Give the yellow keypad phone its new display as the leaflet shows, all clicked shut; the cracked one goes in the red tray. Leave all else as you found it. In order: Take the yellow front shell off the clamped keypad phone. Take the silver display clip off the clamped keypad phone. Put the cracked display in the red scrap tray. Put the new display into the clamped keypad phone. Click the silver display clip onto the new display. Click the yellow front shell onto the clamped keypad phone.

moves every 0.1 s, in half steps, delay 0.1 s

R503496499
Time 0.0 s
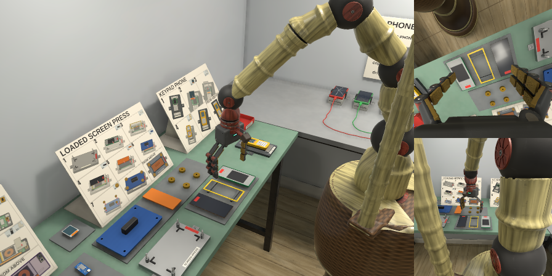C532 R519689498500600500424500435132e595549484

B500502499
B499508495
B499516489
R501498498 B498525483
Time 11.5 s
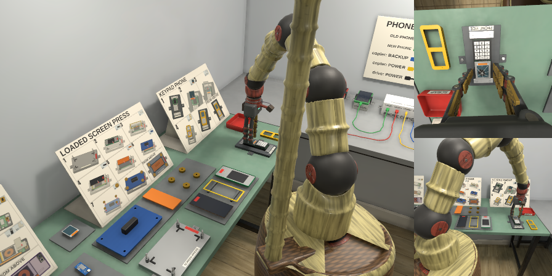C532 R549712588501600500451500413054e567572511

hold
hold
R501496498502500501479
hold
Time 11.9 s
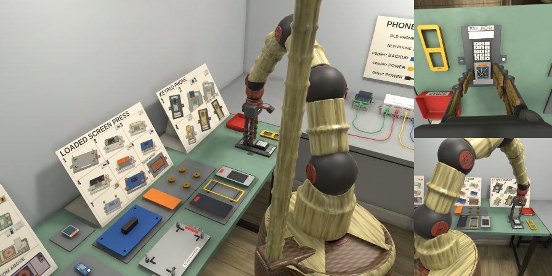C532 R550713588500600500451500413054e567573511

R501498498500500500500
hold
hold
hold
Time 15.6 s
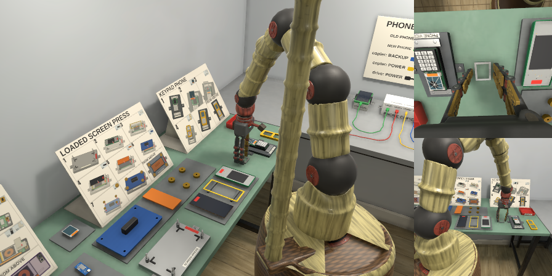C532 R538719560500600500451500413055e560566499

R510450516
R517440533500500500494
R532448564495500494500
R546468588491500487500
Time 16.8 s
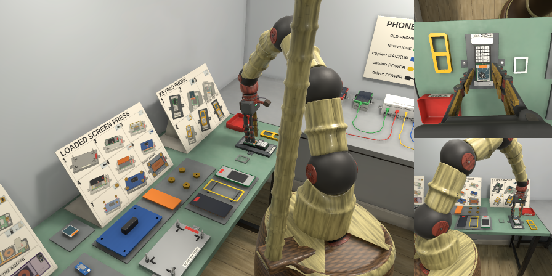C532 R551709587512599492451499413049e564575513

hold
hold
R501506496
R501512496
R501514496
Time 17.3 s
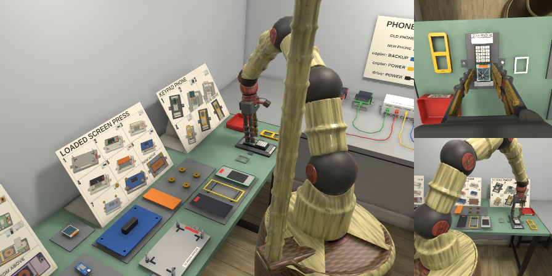C532 R551710587512599493451500413049e564575513

R502506501
hold
R503498499
R501496498502500501478
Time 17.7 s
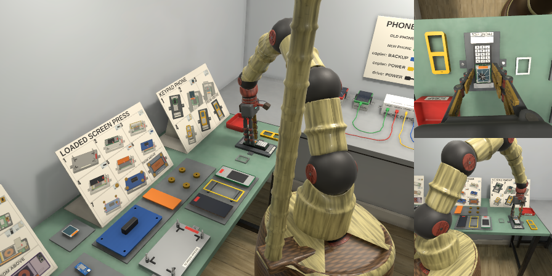C532 R551713587512599492451500413049e564576514

hold
R501496498
hold
hold
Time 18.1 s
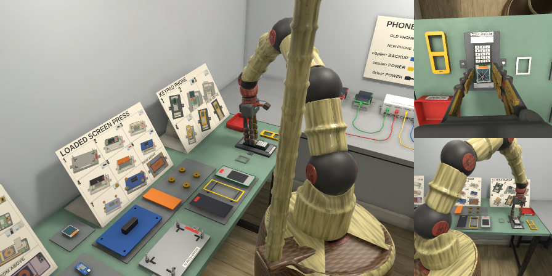C532 R551712587512599493451500413048e564576513

hold
hold
hold
hold
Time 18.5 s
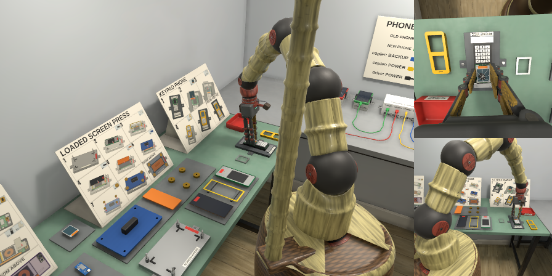C532 R551713587512599493451500413035e564576513

hold
R503488499
R502478501
R498470518
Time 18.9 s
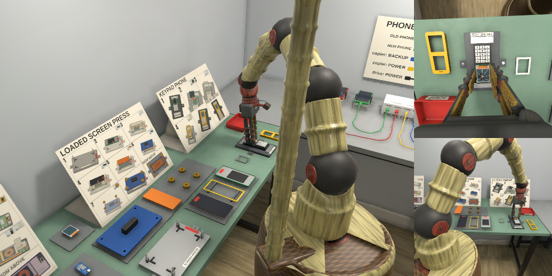C532 R551712587512599493451500413035e564576513

R494470538
R489478570
R486486592501500503500
R485494602503500505500
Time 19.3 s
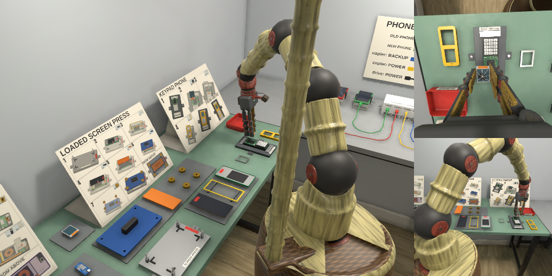C532 R549707595512599493451500413035e563578516

R486494605
R485494602505500504500
R484496600505500504500
R486500592505500504500
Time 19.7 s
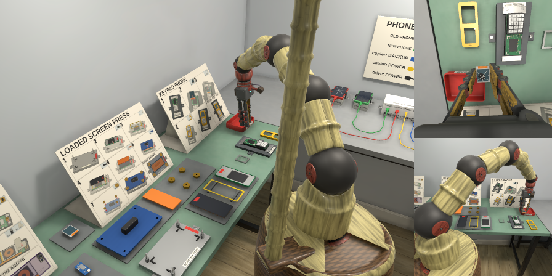C532 R545706619509599494451499413035e562592527

R487502582
R490506558503500503500
R494508532
hold
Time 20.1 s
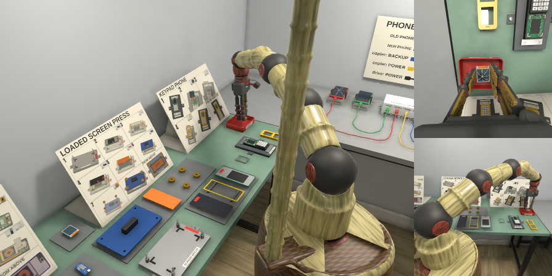C532 R543708634508600494451499413035e561611536

R501496498
R501494496
hold
hold
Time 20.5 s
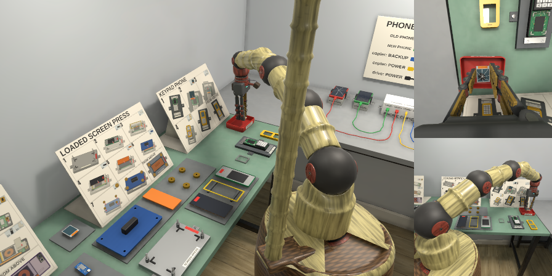C532 R543708634507600496451500413035e561613537

hold
hold
R500494494
hold
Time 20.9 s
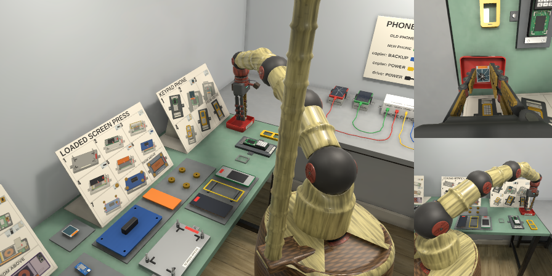C532 R543708635507600495451499413035e561614537

hold
hold
R501518496
R501536496
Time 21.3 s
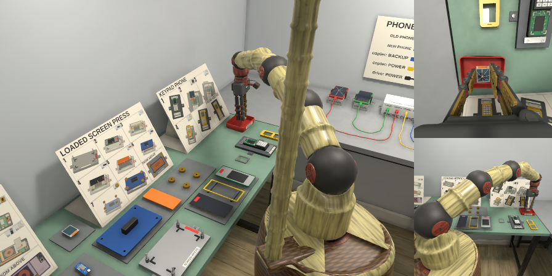C532 R543708634507600495451500413035e561613537

R502544494
R501532496
R502520494
R502510494502500501511
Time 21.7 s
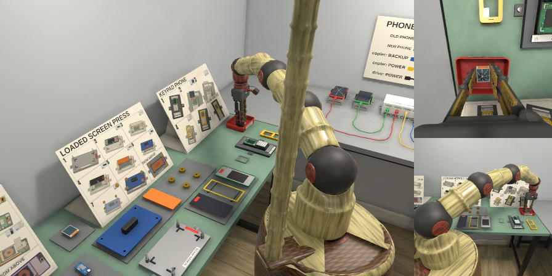C532 R543716634507600495451499413035e561618538

hold
hold
hold
hold
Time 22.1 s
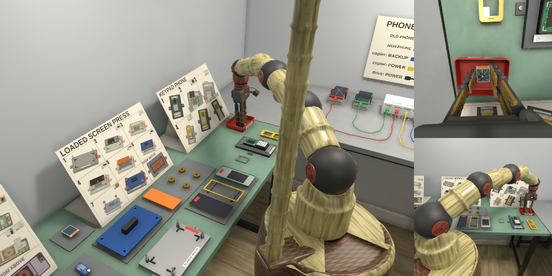C532 R543717634507600496451500413036e561618538

hold
hold
hold
R501476496
R499454496
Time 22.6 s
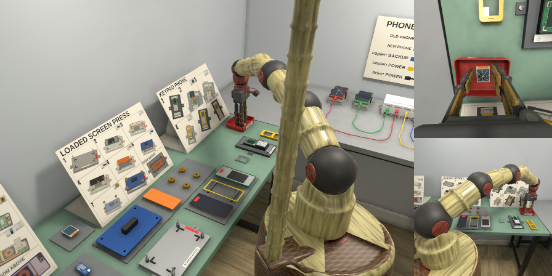C532 R543718634507600496451500413046e561618538

R495424488
R485414472
R467416450
R450432426498500499503
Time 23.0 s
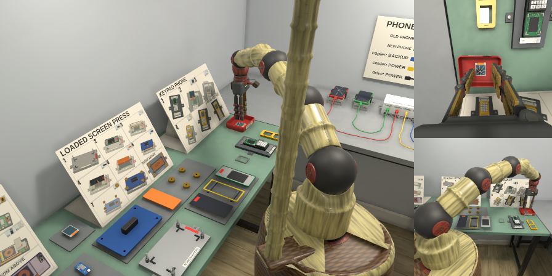C532 R541703631507600496451500413046e561608535

R438456410
R433472406499500497500
R432488402
R432494402
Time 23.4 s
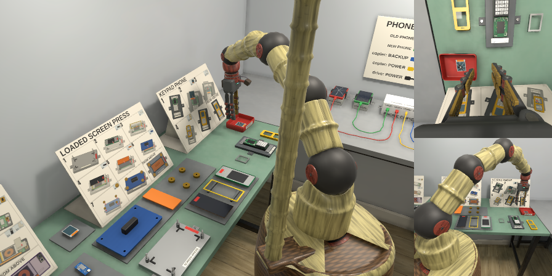C532 R528696614508600496451501413048e556590524

R432496402
R432498402
R434498402498500499500
R434498402
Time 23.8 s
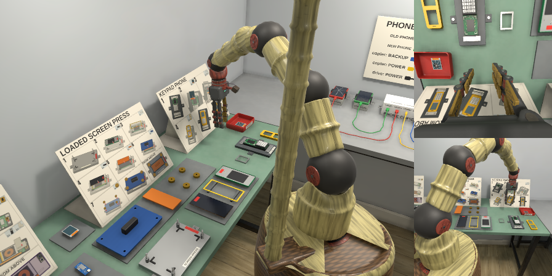C532 R514696594508600496451501413049e549579513

R434498402
R434498402496500499500
R435500405
R433500404
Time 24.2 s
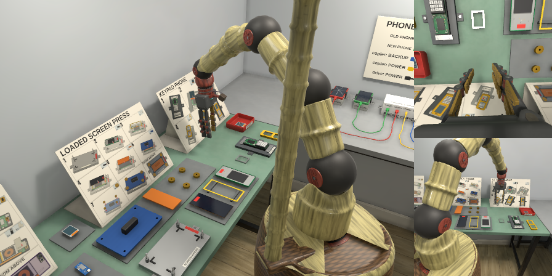C532 R502696577509599496451501413049e543572502

R433498404
R434498402
R433498404
R434498402
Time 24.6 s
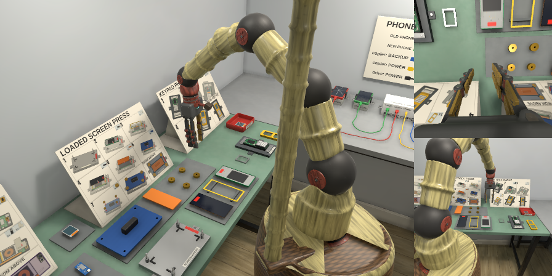C532 R486697555510599495451501413049e537568493

R433498404
R434500402498500499500
R433498404
R433498404
